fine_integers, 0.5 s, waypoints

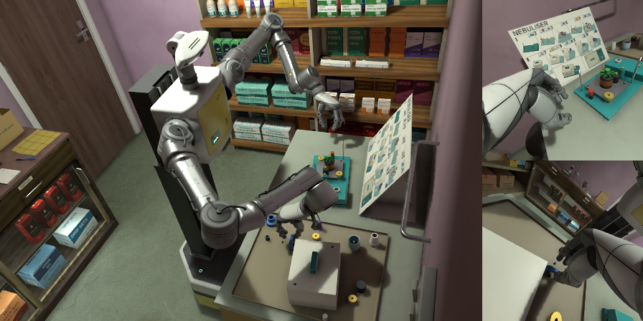R 480 -272 61, -5 0 -100, -100 -6 5, 23, tips 15 31 135, 26 70 136, 6 70 135, -11 43 71. L 487 292 108, 3 -37 -93, -98 18 -11, 32, tips 15 -27 134, 26 -75 135, 7 -75 135, -11 -44 71. Base. Camera 832 -1061 1168, -39 65 -65, 91 37 -18
48034,-27220,6111,22590,-21309,-609,2321,1528,3087,13453,2578,7036,13579,643,7021,13501,-1065,4339,7118,48710,29230,10803,18198,-22412,4625,3173,1469,-2683,13380,2592,-7464,13511,652,-7489,13503,-1101,-4368,7111,0,0,0

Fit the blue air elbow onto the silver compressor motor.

48133,-27022,4890,22590,-21310,-608,2024,1628,3387,13453,2578,6736,13579,643,6921,13601,-1063,4344,7039,48749,29224,10785,18200,-22413,4622,3170,1430,-2665,13398,2595,-7467,13509,654,-7492,13499,-1099,-4368,7120,2,2,-3
